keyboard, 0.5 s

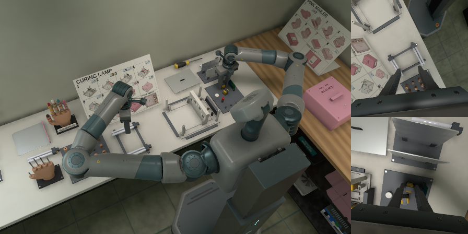R 342 1432 1230, 0 100 0, 86 0 51, 36. L -178 1277 825, 0 100 0, 13 0 -99, 60. Base. Camera 1464, 3 82 57, 100 -4 0

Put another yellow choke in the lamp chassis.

R> x36
